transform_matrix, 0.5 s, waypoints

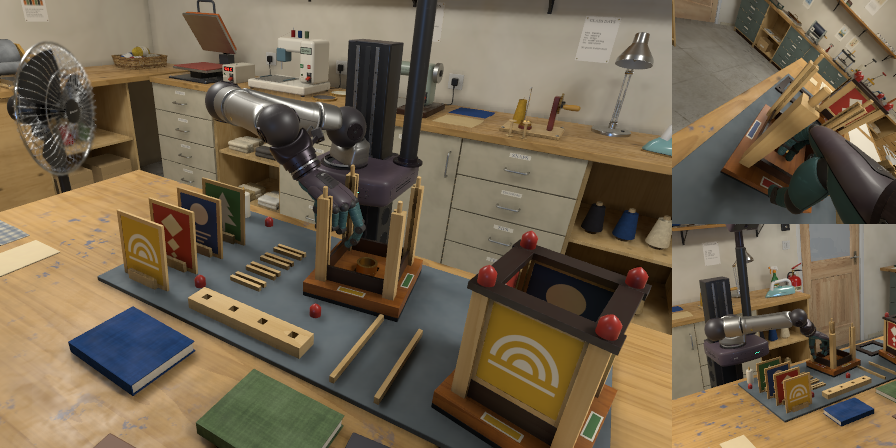R 505 233 88, -2 3 -100, -8 100 3, 43, tips 15 18 124, 24 76 125, 6 75 125, -10 40 63, -21 39 58. Base. Camera 1188 607 493, -79 -44 -44, -50 86 5
matrix: -0.997 -0.078 -0.015 0.505 -0.078 0.996 0.033 0.233 0.012 0.034 -0.999 0.088; gripper: 0.043; thumb: 0.015 0.018 0.124; index: 0.024 0.076 0.125; middle: 0.006 0.075 0.125; ring: -0.010 0.040 0.063; little: -0.021 0.039 0.058
base: 0.000 0.000 0.000

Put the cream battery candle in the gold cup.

matrix: -0.998 0.056 -0.009 0.517 0.055 0.998 0.025 0.156 0.010 0.025 -1.000 0.169; middle: 0.006 0.076 0.125; ring: -0.010 0.040 0.066; little: -0.021 0.039 0.059
